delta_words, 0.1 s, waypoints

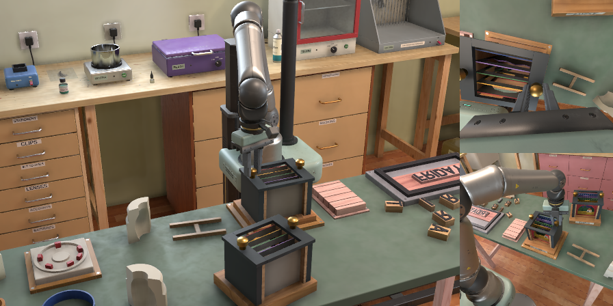R 54 761 1460, 0 100 0, -78 0 -62, 24. Base. Camera 934, 0 44 90, 100 1 0

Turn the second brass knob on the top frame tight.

R right 0 ccw 37 open 10 B500501500
